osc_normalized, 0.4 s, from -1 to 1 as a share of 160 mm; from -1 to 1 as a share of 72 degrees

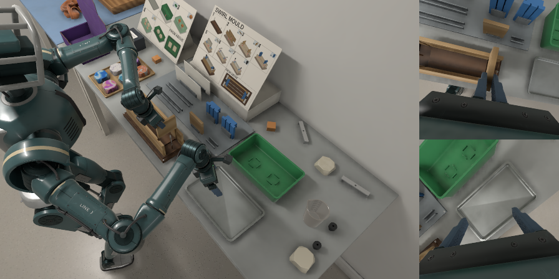R 549 -300 138, 33 -5 -94, -14 -99 0, 98. L 421 -13 165, 36 13 -92, 35 -94 0, 11. Base. Camera 355 -800 1087, 19 57 -80, 95 -31 1

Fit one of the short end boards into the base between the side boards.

[0.000, 0.000, 0.000, 0.000, 0.000, 0.000, -0.78, -0.011, -0.014, -0.090, -0.001, -0.003, -0.003, 1.00, 0.000, 0.000, 0.000]
